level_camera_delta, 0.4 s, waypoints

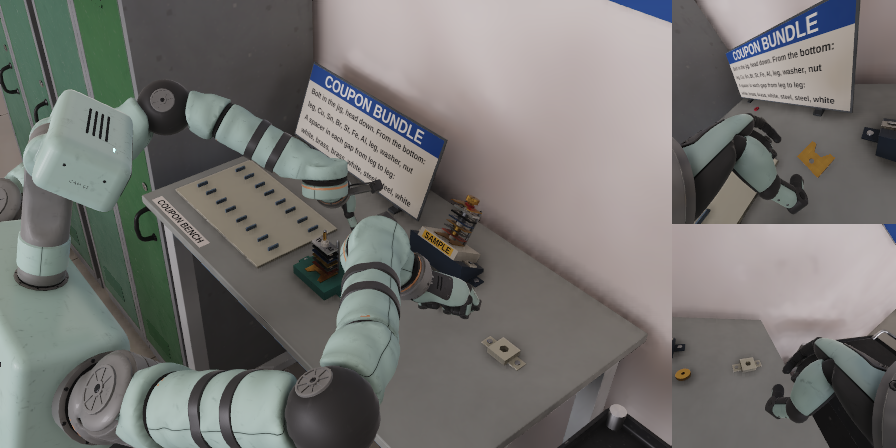R 160 781 807, 8 93 37, 98 0 -21, 10, tips 14 23 90, 14 56 92, 5 36 62. L 35 883 1163, 32 95 3, 13 -1 -99, 33, tips 13 -8 93, 12 -71 93, 6 -36 62. Base. Camera 937, 0 61 79, 100 0 0

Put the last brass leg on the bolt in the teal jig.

R500500500500500500501t500499500i500500500m500500501 L516525512502474496501t500500500i500500500m500500500 B500500500
